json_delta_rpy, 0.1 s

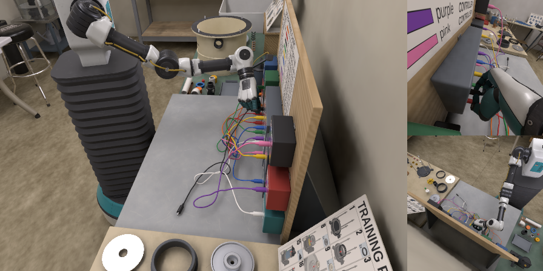R 622 -392 924, 37 -19 -91, -44 -90 1, 1, tips 14 35 105, 18 57 109, 7 45 63, -10 44 56, -22 42 50. Base. Camera 300 -1280 1583, 8 76 -64, 99 -15 -5

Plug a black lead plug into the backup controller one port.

{"arm": {"position": {"x": -3.9, "y": -0.2, "z": -1.6}, "grip": 0.00}}
